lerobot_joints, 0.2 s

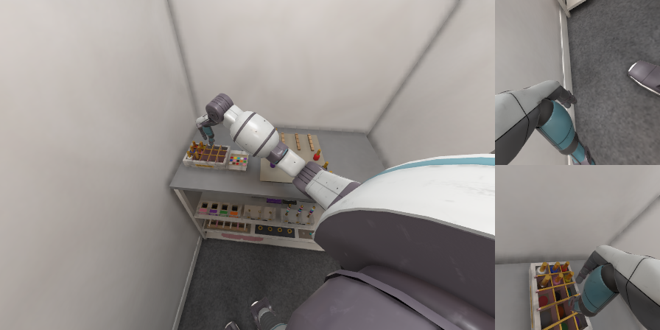R joints 43 29 -26 97 31 -79 18, 766 -213 994, 3 1 -100, 99 17 3, 19, tips 22 31 153, 23 85 155, 9 54 92. L joints -10 11 -4 49 1 -23 -5, 78 366 272, -48 25 -84, -86 9 51, 119, tips 22 14 152, 30 -130 154, 6 -130 154. Torso joints 563. Base. Head -32 49. Camera 101 -41 1541, 56 -35 -75, -52 -85 0
{"right_j1.pos": 43.3, "right_j2.pos": 29.5, "right_j3.pos": -26.1, "right_j4.pos": 97.1, "right_j5.pos": 30.7, "right_j6.pos": -78.6, "right_j7.pos": 18.0, "right_grip.pos": 16, "right_thumb_x.pos": 21.7, "right_thumb_y.pos": 30.6, "right_thumb_z.pos": 153.4, "right_index_x.pos": 22.5, "right_index_y.pos": 85.1, "right_index_z.pos": 155.1, "right_middle_x.pos": 8.9, "right_middle_y.pos": 54.1, "right_middle_z.pos": 92.1, "left_j1.pos": -10.3, "left_j2.pos": 11.1, "left_j3.pos": -3.7, "left_j4.pos": 49.0, "left_j5.pos": 0.7, "left_j6.pos": -23.1, "left_j7.pos": -5.4, "left_grip.pos": 100, "left_thumb_x.pos": 21.5, "left_thumb_y.pos": 13.6, "left_thumb_z.pos": 151.9, "left_index_x.pos": 29.9, "left_index_y.pos": -129.7, "left_index_z.pos": 153.6, "left_middle_x.pos": 5.8, "left_middle_y.pos": -130.2, "left_middle_z.pos": 154.5, "t1.pos": 563.5, "forward.pos": 0.0, "left.pos": 0.0, "turn_left.pos": 0.0, "pan.pos": -31.5, "tilt.pos": 48.6}

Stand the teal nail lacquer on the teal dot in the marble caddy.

{"right_j1.pos": 41.6, "right_j2.pos": 32.7, "right_j3.pos": -23.2, "right_j4.pos": 98.0, "right_j5.pos": 30.8, "right_j6.pos": -79.2, "right_j7.pos": 19.4, "right_grip.pos": 16, "right_thumb_x.pos": 21.6, "right_thumb_y.pos": 30.7, "right_thumb_z.pos": 153.4, "right_index_x.pos": 22.1, "right_index_y.pos": 85.7, "right_index_z.pos": 155.1, "right_middle_x.pos": 8.9, "right_middle_y.pos": 53.8, "right_middle_z.pos": 92.2, "left_j1.pos": -10.3, "left_j2.pos": 11.1, "left_j3.pos": -3.7, "left_j4.pos": 49.0, "left_j5.pos": 0.7, "left_j6.pos": -23.1, "left_j7.pos": -5.4, "left_grip.pos": 100, "left_thumb_x.pos": 21.5, "left_thumb_y.pos": 13.6, "left_thumb_z.pos": 151.9, "left_index_x.pos": 29.9, "left_index_y.pos": -129.6, "left_index_z.pos": 153.6, "left_middle_x.pos": 5.8, "left_middle_y.pos": -130.1, "left_middle_z.pos": 154.5, "t1.pos": 563.4, "forward.pos": -0.1, "left.pos": 0.0, "turn_left.pos": 0.0, "pan.pos": -31.5, "tilt.pos": 48.6}
